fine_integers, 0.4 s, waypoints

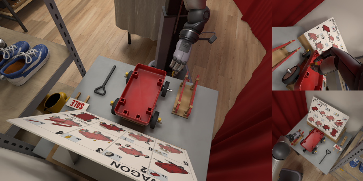R 507 -203 179, 14 -24 -96, 89 -40 23, 2, tips 12 28 104, 14 48 106, 6 38 52, -9 36 47. Base. Camera 861 -372 653, -51 3 -86, 7 100 0
50696,-20328,17948,24170,15295,-178,240,1230,2784,10400,1385,4764,10559,571,3805,5237,-872,3590,4737,0,0,0

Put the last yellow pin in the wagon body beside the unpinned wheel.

50722,-20332,16071,24173,15297,-183,0,1377,3435,10250,1436,4114,10359,571,3805,5224,-870,3593,4730,11,-10,0
